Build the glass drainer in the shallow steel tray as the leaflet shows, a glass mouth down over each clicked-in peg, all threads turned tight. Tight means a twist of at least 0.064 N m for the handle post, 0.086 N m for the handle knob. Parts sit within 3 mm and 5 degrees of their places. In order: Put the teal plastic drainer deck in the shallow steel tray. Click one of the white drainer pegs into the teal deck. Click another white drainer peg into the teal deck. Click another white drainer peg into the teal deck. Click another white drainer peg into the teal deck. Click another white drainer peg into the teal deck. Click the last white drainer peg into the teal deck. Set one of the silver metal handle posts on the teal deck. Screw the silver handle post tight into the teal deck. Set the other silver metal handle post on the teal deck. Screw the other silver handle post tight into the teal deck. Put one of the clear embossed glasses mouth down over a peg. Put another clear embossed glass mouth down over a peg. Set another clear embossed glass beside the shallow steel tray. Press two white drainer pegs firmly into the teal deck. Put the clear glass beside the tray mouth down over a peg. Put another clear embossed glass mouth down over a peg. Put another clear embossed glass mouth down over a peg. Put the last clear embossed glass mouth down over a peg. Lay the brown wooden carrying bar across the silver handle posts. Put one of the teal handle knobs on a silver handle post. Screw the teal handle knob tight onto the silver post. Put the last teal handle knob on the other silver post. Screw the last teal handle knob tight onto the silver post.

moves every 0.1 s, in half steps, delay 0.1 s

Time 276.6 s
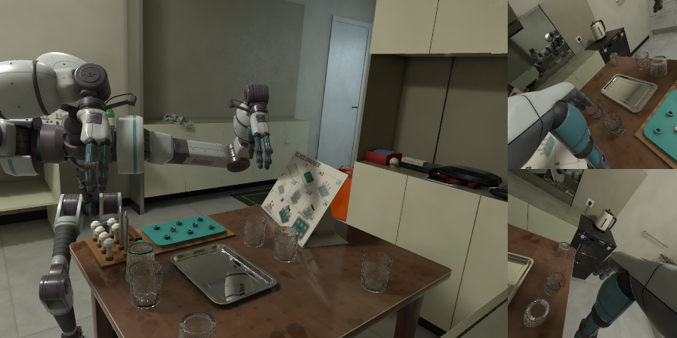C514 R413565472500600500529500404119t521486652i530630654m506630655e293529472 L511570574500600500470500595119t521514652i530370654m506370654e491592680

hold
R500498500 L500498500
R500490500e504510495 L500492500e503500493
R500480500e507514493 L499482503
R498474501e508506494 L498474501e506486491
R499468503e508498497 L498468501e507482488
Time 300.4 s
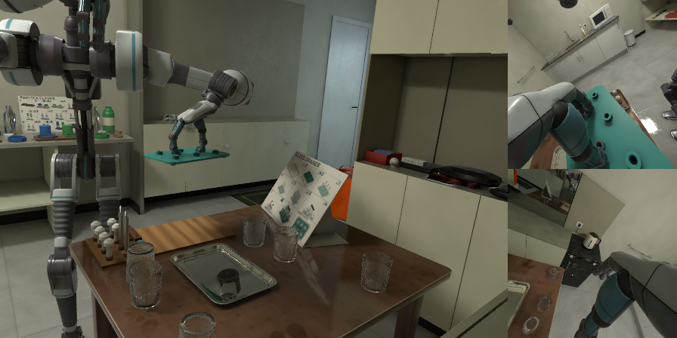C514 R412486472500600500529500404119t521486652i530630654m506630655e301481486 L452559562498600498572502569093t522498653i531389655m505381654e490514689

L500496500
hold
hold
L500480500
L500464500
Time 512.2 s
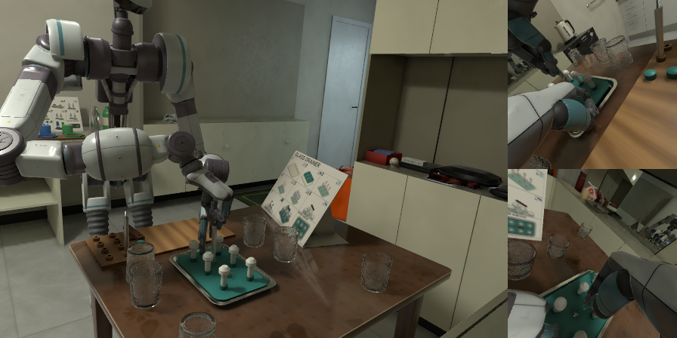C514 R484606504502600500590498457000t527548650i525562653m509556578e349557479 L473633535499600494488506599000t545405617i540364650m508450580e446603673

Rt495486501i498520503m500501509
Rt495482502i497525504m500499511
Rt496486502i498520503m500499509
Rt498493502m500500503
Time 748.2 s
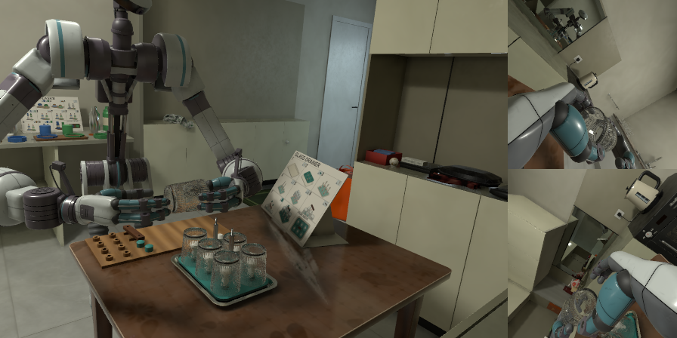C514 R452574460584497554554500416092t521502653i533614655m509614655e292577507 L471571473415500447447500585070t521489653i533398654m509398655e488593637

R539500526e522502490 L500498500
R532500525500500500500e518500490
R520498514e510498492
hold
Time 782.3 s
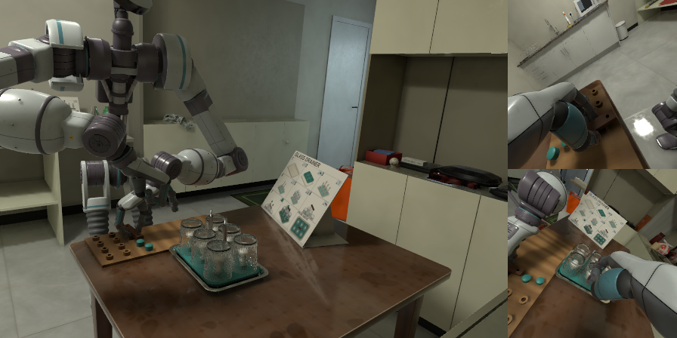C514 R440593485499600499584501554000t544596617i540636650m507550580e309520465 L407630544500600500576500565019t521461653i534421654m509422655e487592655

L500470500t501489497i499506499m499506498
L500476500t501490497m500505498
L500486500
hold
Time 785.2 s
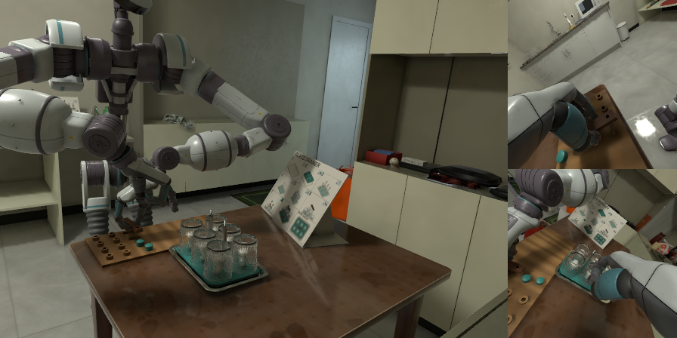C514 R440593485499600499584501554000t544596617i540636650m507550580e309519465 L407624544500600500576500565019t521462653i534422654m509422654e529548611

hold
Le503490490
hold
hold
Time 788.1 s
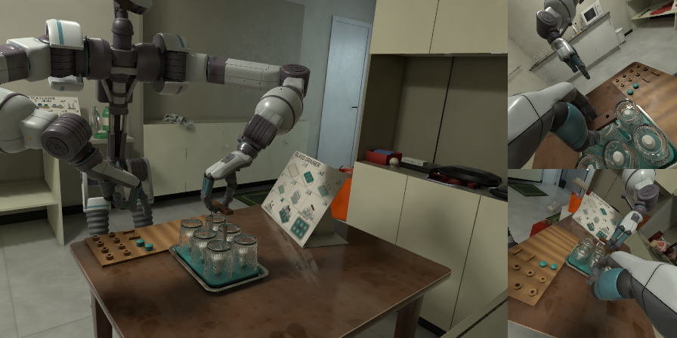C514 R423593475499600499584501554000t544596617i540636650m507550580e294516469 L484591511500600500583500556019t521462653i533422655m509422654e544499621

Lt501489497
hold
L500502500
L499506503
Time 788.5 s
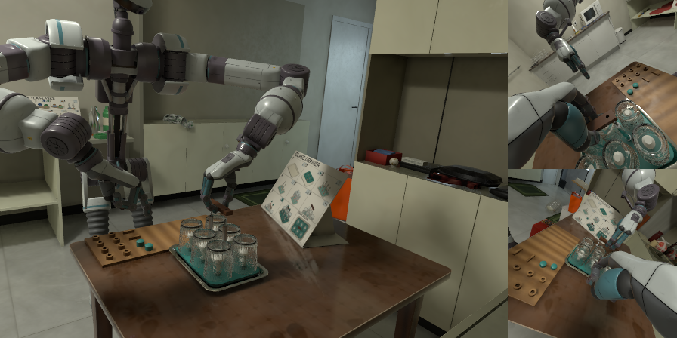C514 R423593475499600499584501554000t544596617i540636650m507550580e294516469 L483591511500600500583500556019t521461653i533422654m509422655e544499621

L497510503
L497512503500502500500
L499512503501502502500
L499512503
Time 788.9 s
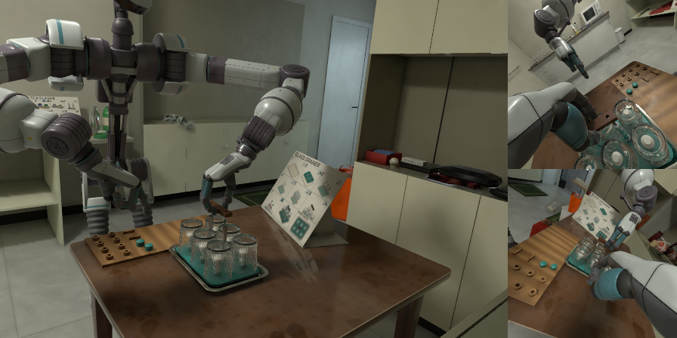C514 R423593475499600499584501554000t544596617i540636650m507550580e294516469 L483593511500600501584500555019t521461653i533422654m509422655e544500621

L498510501
L500508500
L500510500
L500512500
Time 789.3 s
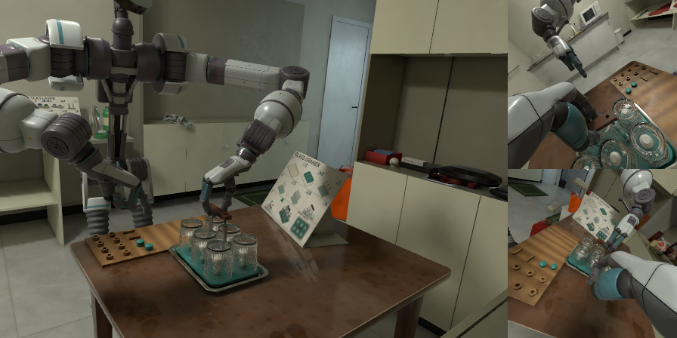C514 R423593475499600499584501554000t544596617i540636650m507550580e294516469 L483596511499600501584500555019t521461653i533422654m509422655e544502621

L500512500
L500512500
L500512500
L500512500m500505498
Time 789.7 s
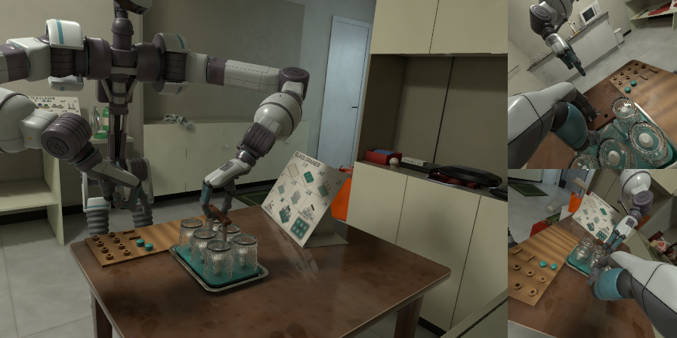C514 R423593475499600499584501554000t544596617i540636650m507550580e294516469 L483598511499600501584500555019t521462653i533422654m509422655e544503620

L500512500
L500496500
hold
hold
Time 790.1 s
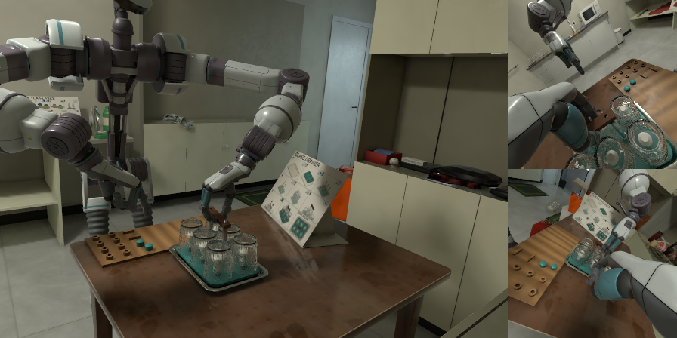C514 R423593475499600499584501554000t544596617i540636650m507550580e294516469 L483599512499600501584500555019t521462653i533422654m509422654e544503621

hold
hold
hold
L502502499
L500506500
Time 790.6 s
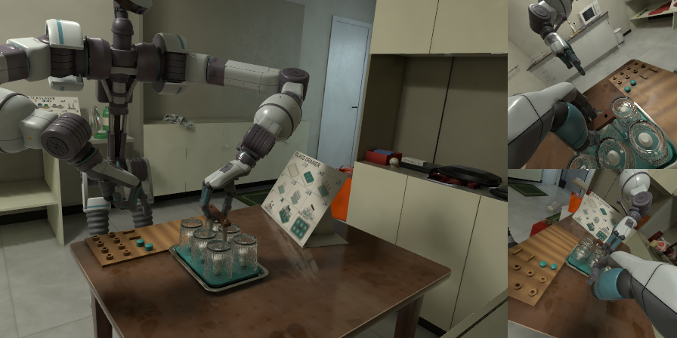C514 R423593475499600499584501554000t544596617i540636650m507550580e294516469 L483598512499600501584500555019t521462653i533422654m509422654e544503621

L499508498501500497500
L499510498
L500508500500500500500
L500510500t501487496m499505498
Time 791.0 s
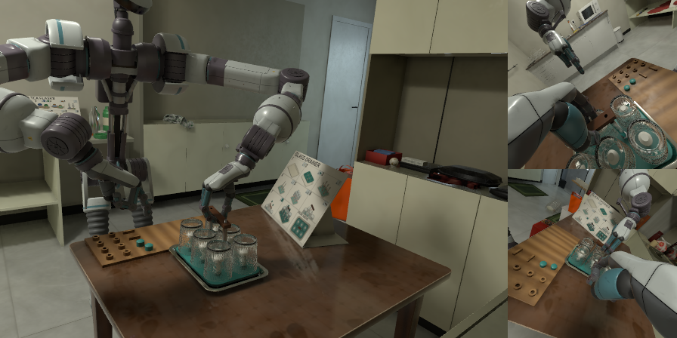C514 R423593475499600499584501554000t544596617i540636650m507550580e294516469 L483600511500600501584499555019t521462653i533422654m509422654e544504620

L502512499t501488497
L500512500t501489497
L500510500m500504499
L500510500t501488497m500505499
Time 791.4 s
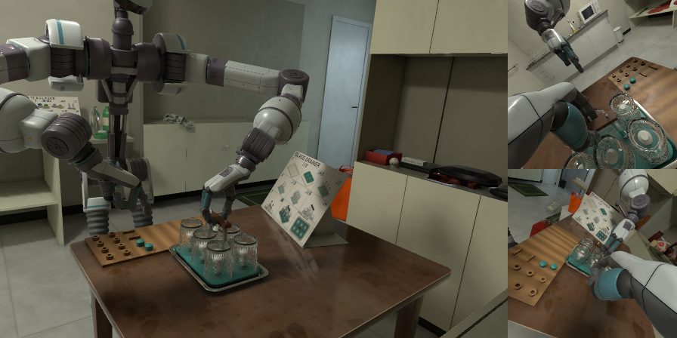C514 R423593475499600499584501554000t544596617i540636650m507550580e294516469 L483602511500600501584500555019t521462653i533422654m509422654e544505620

L500512500t501486496i499506498
L500500500t501485496i499507498m500506498
Lt501484495m500507497
hold
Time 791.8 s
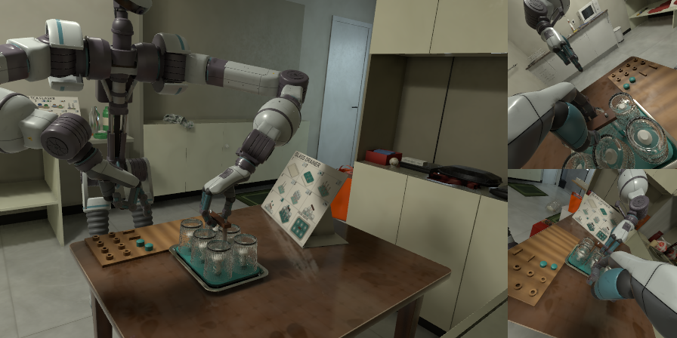C514 R423593475499600499584501554000t544596617i540636650m507550580e294516469 L483602511500600501584499555019t521461653i533422654m509422655e544505620

Lm499507497
hold
hold
L499500498t501485496
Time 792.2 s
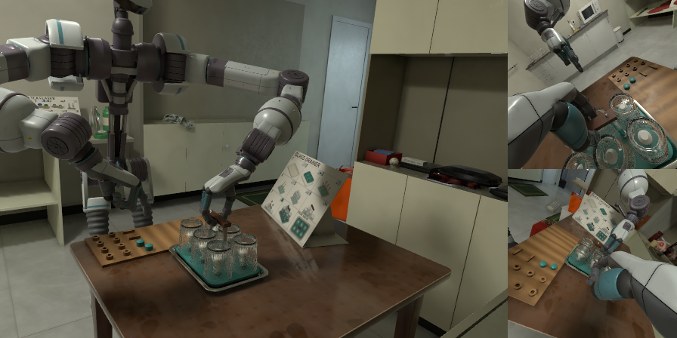C514 R423593475499600499584501554000t544596617i540636650m507550580e294516469 L483602511500600501584499555019t521461653i533422654m509422654e544505620

L501500496t501482495i499509498m500509497
L503500490t501481494
L504500488t502478493i499511497m499510496
L507500483t502475491i498512496m499511495
L506500481t502472490i498513495m499513494
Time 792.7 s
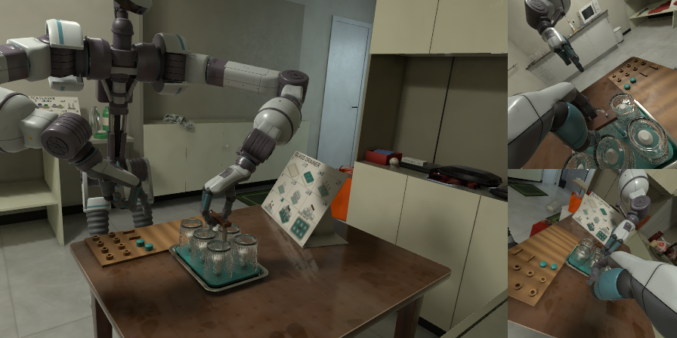C514 R423592475499600499584501554000t544596617i540636650m507550580e294516469 L483602510500600501584499555018t522461653i534422654m509422654e543506618

L505500485
hold
hold
L503500497
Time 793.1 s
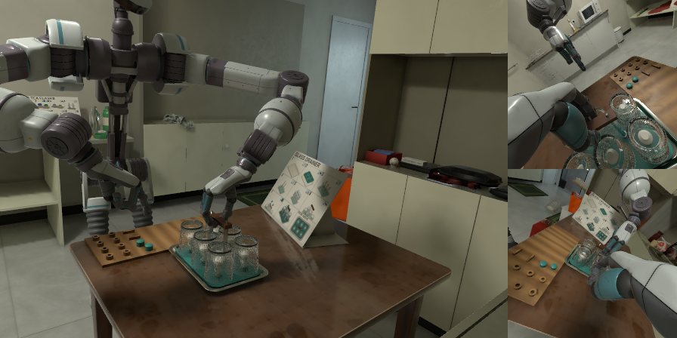C514 R423593475499600499584501554000t544596617i540636650m507550580e294516469 L484602508500600501584499555018t522461653i533423654m510423654e543506617

L504500492
L506500487
L507500485
L507500485
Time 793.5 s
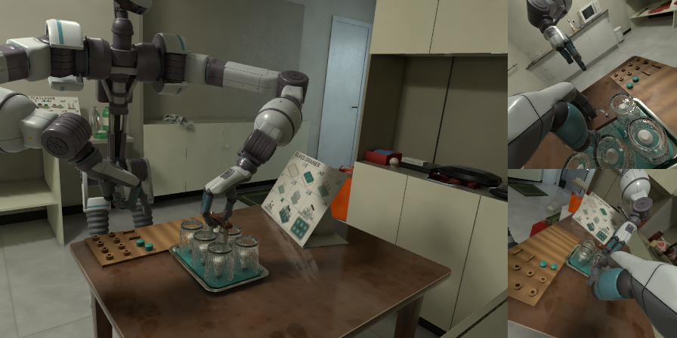C514 R423593475499600499584501554000t544596617i540636650m507550580e294516469 L484602507500600501584499555018t522461653i533423654m510423654e543506616

L507500485
L507500485
L507500483
L507500483
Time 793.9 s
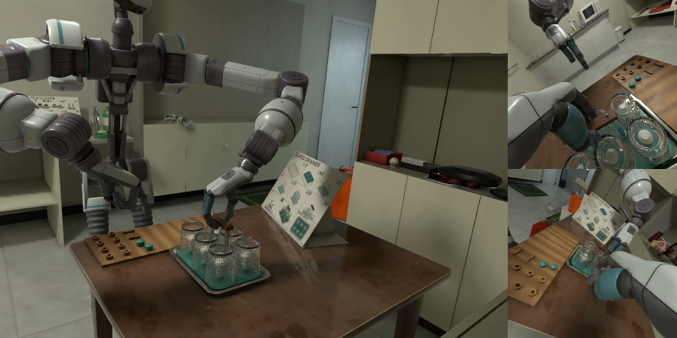C514 R423593475499600499584501554000t544596617i540636650m507550580e294516469 L485602505500600501584499555018t522461653i533423654m510423654e543507614

L507500483
L505500485
L505500485
L505500485e498494488
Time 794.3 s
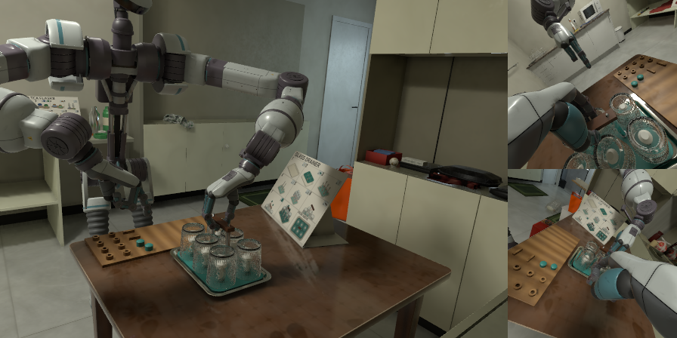C514 R423593475499600499584501554000t544596617i540636650m507550580e294516469 L486602503500600502584499555018t522461653i533423654m510423654e542507613

L507500485
L507500485
L507500485
L507500485
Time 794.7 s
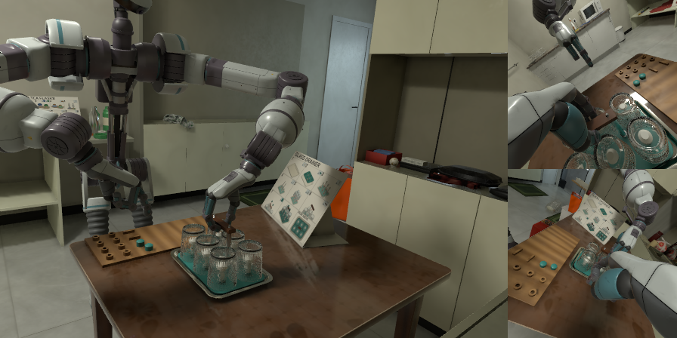C514 R422593475499600499584501554000t544596617i540636650m507550580e294516469 L487602500500600502584499555018t522461653i533423654m510423654e542507610

L507500485
L507500485t500472490
L507500485
L505500485
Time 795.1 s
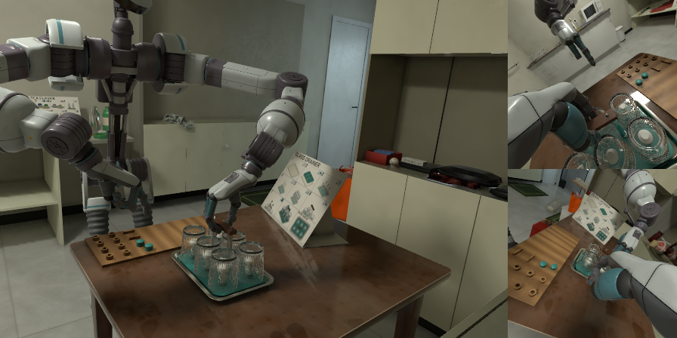C514 R423593475499600499584501554000t544596617i540636650m507550580e294516469 L488602498500600501584499555018t522461653i533423654m510423654e541507609

L505500485
L507500485
L507500485
L505500485
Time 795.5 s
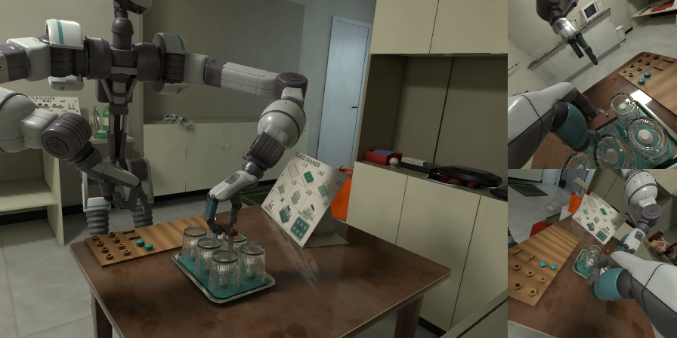C514 R423593475499600499584501554000t544596617i540636650m507550580e294516469 L489602495500600501584499555018t522461653i533423654m510423654e541508607

L505500485
L504500488
L504500492
hold
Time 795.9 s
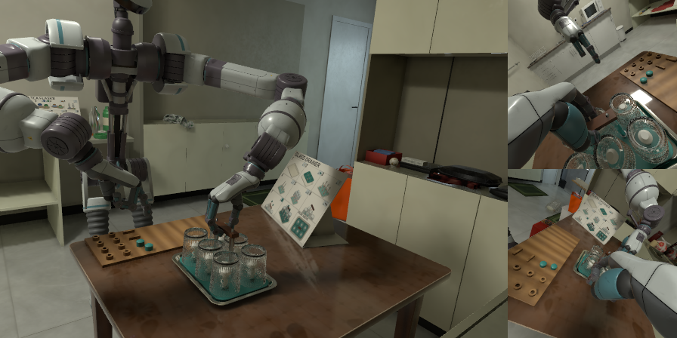C514 R423593475499600499584501554000t544596617i540636650m507550580e294516469 L489602494500600501584499555018t522461653i533423654m510423654e540508606

hold
L502500499
L501500504
L500500506
L499500509t501475492i499511497m498511496
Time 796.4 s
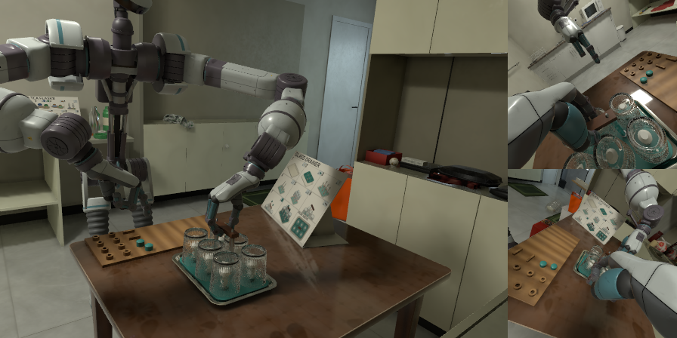C514 R423593475499600499584501554000t544596617i540636650m507550580e294516469 L489602494500600501584499555018t521461653i533423654m510422654e541508607

L497500510t500481494i499508498m499509497
L496500508t501480493m499510496
Lt501477493i499511497m499512495
L498500505t502475491i499513496m499513494
Lt503473491m499514494
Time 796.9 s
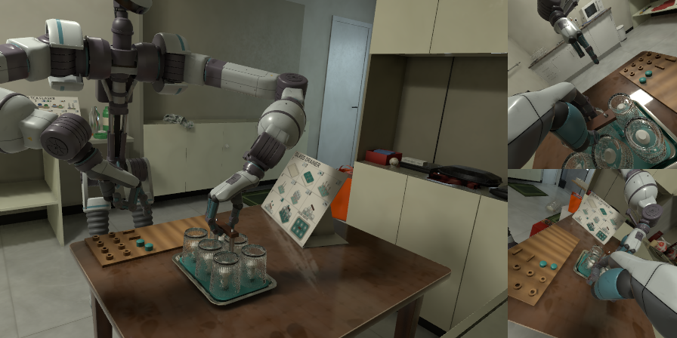C514 R423593475499600499584501554000t544596617i540636650m507550580e294516469 L489602495500600501583499555018t520460653i534422654m509422655e541508608

hold
L498500505
L496500508e503492501
L498500511
L496500512
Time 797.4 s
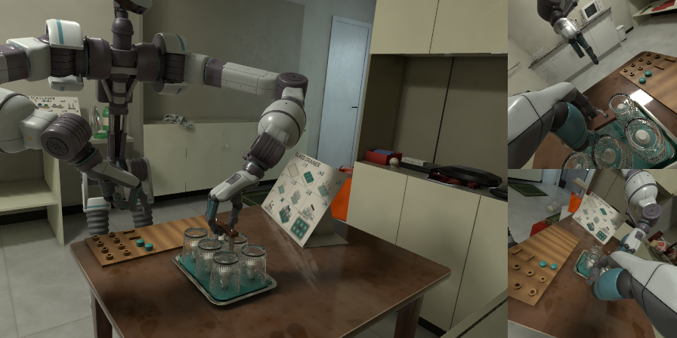C514 R423593475499600499584501554000t544596617i540636650m507550580e294517469 L489602496500600501583499555018t520460653i534422654m509422655e541507608

L497500510
hold
hold
L500500500
L501500497
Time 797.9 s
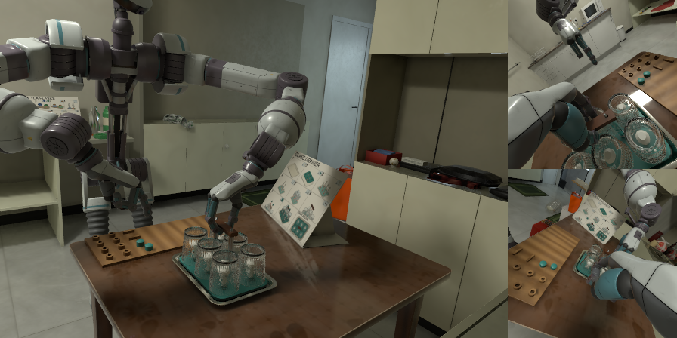C514 R423593475499600499584501554000t544596617i540636650m507550580e294516469 L489602497500600501583499555018t520460653i534422654m509422655e541507608

L501500497
Lt503480493i498510497m500511495
Lt503482494i498509497m500510496
hold
